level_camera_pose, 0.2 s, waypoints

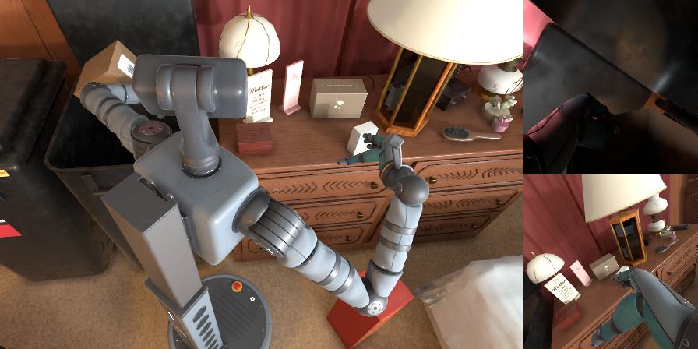R 256 602 580, -62 53 59, 69 -1 73, 96, tips 15 -12 123, 21 106 124, 4 106 125, -13 107 122, -28 104 102. L -475 691 1046, -96 -22 19, -13 -26 -96, 0, tips 18 -40 122, 21 -53 125, 5 -49 124, -12 -49 119, -27 -48 108. Camera 1696, 2 77 63, 100 -3 0
R564650395438553559569499573096t500500500i500500500m500500500r500500500l500500500 L381673512404478519487474404000t500500500i500500500m500500500r500500500l500500500

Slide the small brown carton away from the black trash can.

L381673512404479519487474404000t500469483i497525487m499507496r500499500l499500500
